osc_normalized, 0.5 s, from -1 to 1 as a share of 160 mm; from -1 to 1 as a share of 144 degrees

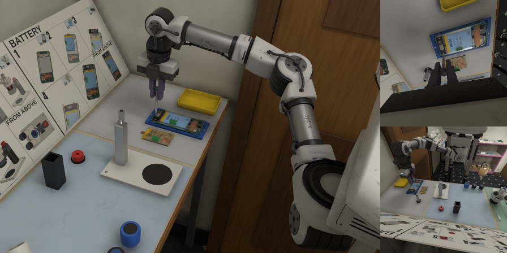R 784 -231 970, 0 0 -100, -99 -16 0, 14. Base. Camera 281 562 1577, 34 -72 -61, -86 -50 10

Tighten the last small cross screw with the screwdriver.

[0.000, 0.001, 0.007, 0.000, 0.001, 0.423, 1.00, 0.000, 0.000, 0.000]
